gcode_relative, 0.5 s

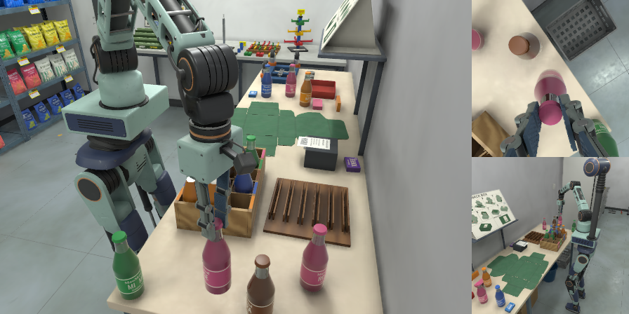R 462 -422 240, 0 0 -100, -34 -94 0, 26. Base. Camera 617 -853 655, -22 83 -52, 97 26 0

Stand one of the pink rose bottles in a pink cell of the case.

G91 G1 X1.5 Y35.7 Z104.0 A0.0 B0.0 C0.0 S14.2
